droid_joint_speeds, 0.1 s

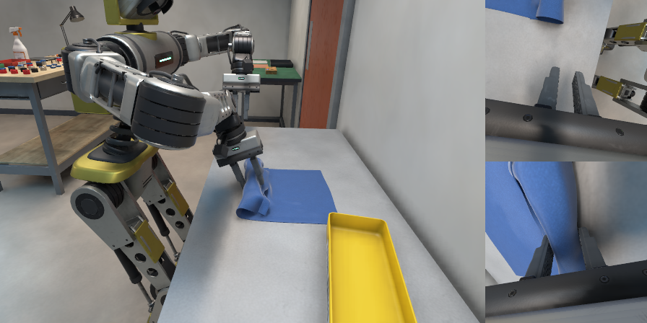R joints 86 42 -105 134 -127 79 2, 363 -117 875, 37 4 -93, -92 -8 -38, 35. L joints 100 57 -94 139 -82 67 -3, 296 101 980, 4 -37 -93, -100 -10 0, 20. Torso joints 395. Base. Camera 440 -784 1241, -14 90 -42, 99 16 2

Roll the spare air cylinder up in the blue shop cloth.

[0.00, 0.00, 0.00, 0.00, 0.00, 0.00, 0.00, 0.77, 0.00, 0.00, 0.00, 0.00, 0.00, 0.00, 0.00, 0.82, 0.000, 0.000, 0.000, 0.00]
